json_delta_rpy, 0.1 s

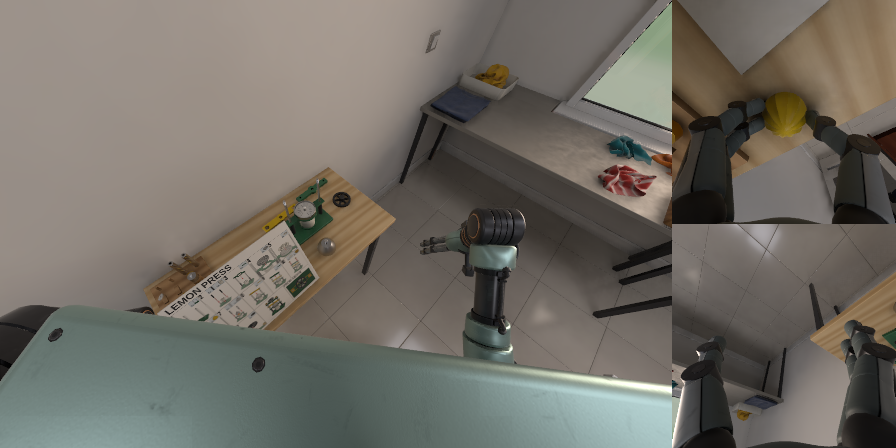R 436 -283 313, 27 -11 -96, 1 99 -12, 126, tips 0 -75 146, 12 74 147, -12 74 147. L 150 555 17, 0 0 -100, -98 -22 0, 43, tips 0 32 145, 12 -29 147, -12 -29 147. Base. Camera 120 9 892, 53 6 -85, 12 -99 0

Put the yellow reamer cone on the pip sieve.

{"left": {"position": {"x": 7.9, "y": 0.3, "z": 10.4}, "grip": 0.22}}
